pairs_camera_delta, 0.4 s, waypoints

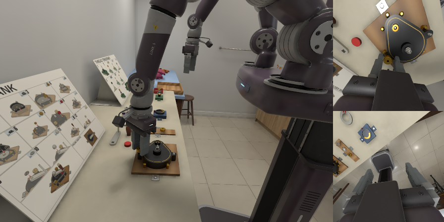R 121 -219 880, -7 92 39, 40 -33 86, 94. L -88 124 558, -8 92 39, 72 32 -62, 32. Base. Camera 387, 7 -92 -38

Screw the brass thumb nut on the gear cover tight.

R: position x=+0 y=+0 z=+0 rotation rx=-0.1 ry=+0.0 rz=+0.0 | L: position x=+0 y=+0 z=+0 rotation rx=+4.1 ry=-47.9 rz=-20.4 | base forward=+0 left=+0 turn_left=+0.0
